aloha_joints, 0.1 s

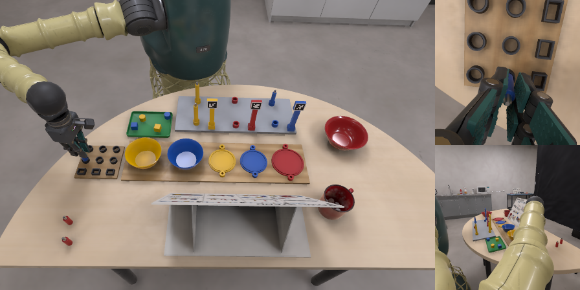R joints 150 92 41 121 -87 -100 -28, 521 -538 75, 0 -1 -100, 85 -52 0, 11. Torso joints 416. Camera 1148 -331 827, -53 24 -81, 36 93 4
[2.610, 1.611, 0.712, 2.116, -1.511, -1.751, -0.494, 0.10, 0.416]

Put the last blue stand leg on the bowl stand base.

[2.614, 1.608, 0.717, 2.115, -1.504, -1.757, -0.493, 0.00, 0.416]
